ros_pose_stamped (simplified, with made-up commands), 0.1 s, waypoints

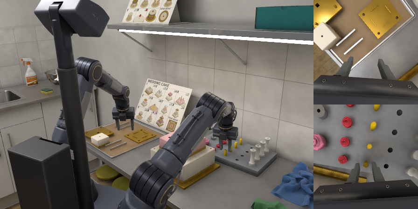R 674 -265 73, 17 0 -98, 1 -100 0, 30. L 545 241 141, 23 11 -97, 43 -90 0, 64. Base. Camera -573 -590 749, 82 47 -33, 48 -87 -3
right_pose: {position: {x: 0.6744, y: -0.2645, z: 0.0730}, orientation: {x: -0.996, y: -0.002, z: -0.087, w: 0.000}}
right_gripper: {position: 0.0301}
left_pose: {position: {x: 0.5454, y: 0.2408, z: 0.1412}, orientation: {x: -0.967, y: -0.221, z: -0.125, w: 0.031}}
left_gripper: {position: 0.0643}
base: {forward: 0.0000, left: 0.0000, turn_left: 0.000}

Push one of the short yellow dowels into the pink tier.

right_pose: {position: {x: 0.6746, y: -0.2651, z: 0.0586}, orientation: {x: -0.996, y: -0.002, z: -0.088, w: 0.004}}
left_pose: {position: {x: 0.5455, y: 0.2408, z: 0.1411}, orientation: {x: -0.967, y: -0.221, z: -0.125, w: 0.031}}
base: {forward: 0.0001, left: 0.0001, turn_left: 0.000}
